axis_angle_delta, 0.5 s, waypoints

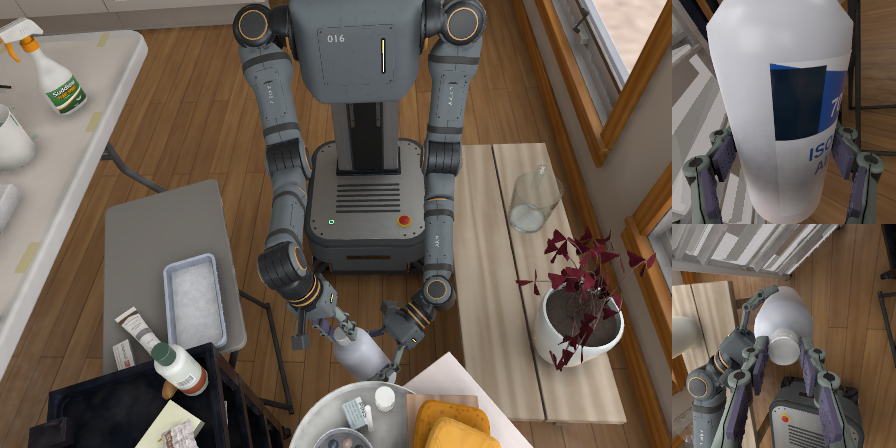R 652 -34 252, 12 35 -93, -8 -93 -36, 32. L 677 5 119, 62 -72 -30, -78 -54 -30, 79. Camera 999 57 1107, -58 -11 -81, -5 99 -9

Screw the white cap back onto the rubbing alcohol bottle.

right position: 0.1 0.4 -1.0; gripper: 2.0
left position: 0.0 0.0 0.1; rotation: 0.91 -0.41 -0.06 0.1; gripper: 6.7
